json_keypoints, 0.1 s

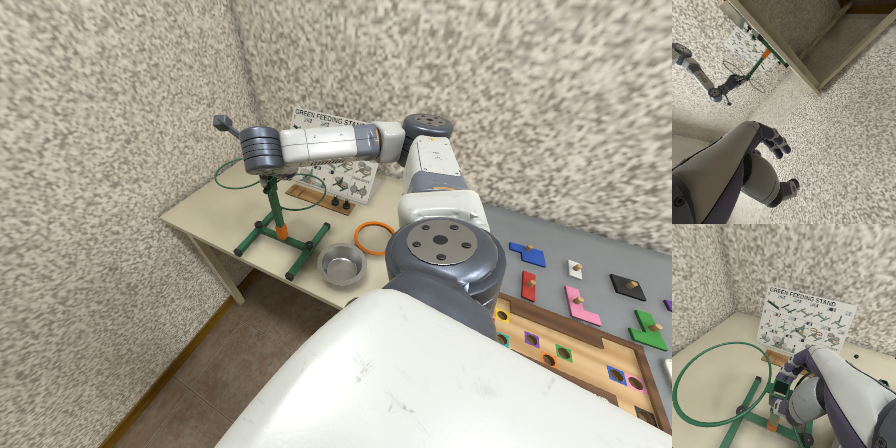R 527 -403 1120, 48 5 -88, 12 -99 1, 22, tips 15 28 124, 23 65 125, 7 65 125, -10 43 56, -22 42 51. L 373 301 970, 98 13 15, -13 99 -1, 38, tips 15 -20 124, 23 -73 126, 6 -73 125, -10 -40 66, -22 -40 59. Base. Head -57 47. Camera 93 -67 1501, 37 -57 -74, -84 -54 0
{"right": {"points": [469.0, -409.7, 1225.1, 524.0, -382.6, 1119.9, 529.1, -424.2, 1120.1], "thumb": [14.5, 28.1, 124.4], "index": [22.8, 64.9, 124.9], "middle": [6.7, 65.1, 125.3], "ring": [-10.0, 43.1, 55.6], "little": [-21.9, 41.8, 51.1]}, "left": {"points": [255.3, 285.6, 951.6, 369.1, 330.0, 969.4, 376.6, 272.7, 970.0], "thumb": [14.8, -20.4, 124.2], "index": [23.5, -73.1, 125.5], "middle": [6.0, -73.1, 125.1], "ring": [-9.7, -40.4, 66.1], "little": [-21.6, -39.6, 59.3]}, "base": [0.0, 0.0, 0.000], "head": [-0.997, 0.826]}

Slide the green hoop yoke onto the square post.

{"right": {"points": [468.1, -410.0, 1220.6, 524.1, -390.4, 1115.4, 527.3, -417.4, 1115.6], "thumb": [16.2, 45.2, 119.4], "index": [21.7, 56.2, 122.2], "middle": [5.5, 56.5, 122.4], "ring": [-10.1, 42.8, 55.5], "little": [-21.6, 41.9, 51.3]}, "left": {"points": [255.2, 285.8, 951.5, 369.0, 330.0, 969.3, 376.5, 273.0, 970.0], "thumb": [15.1, -20.9, 124.2], "index": [23.4, -73.7, 125.5], "middle": [5.8, -73.7, 125.0], "little": [-21.4, -39.6, 59.4]}, "base": [-0.1, 0.0, 0.000]}
